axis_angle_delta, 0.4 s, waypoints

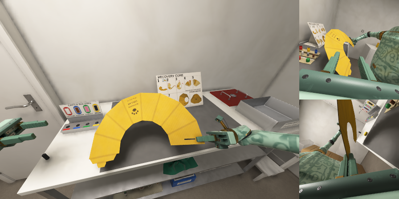R 362 -279 168, 10 99 0, 64 -7 -76, 1. L 442 319 275, 1 -100 0, -100 -1 6, 50. Base. Camera 141 -17 550, 82 -16 -55, -20 -98 0

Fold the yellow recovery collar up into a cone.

right position: 4.9 2.6 5.6; rotation: -0.13 -0.98 0.17 23.1; gripper: 0.0
left position: 0.0 0.0 0.0
base: 0.0 0.0 0.0
